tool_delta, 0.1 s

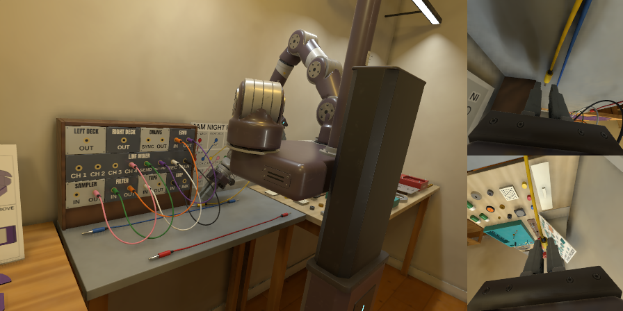R 258 156 1284, 48 77 42, -65 0 76, 12. L -79 412 1049, -53 77 -35, 55 1 -83, 18. Base. Camera 456, 3 21 98, 99 -12 0

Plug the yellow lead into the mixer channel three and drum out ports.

R500500500500500500488 L509501510500500500500 B500500500
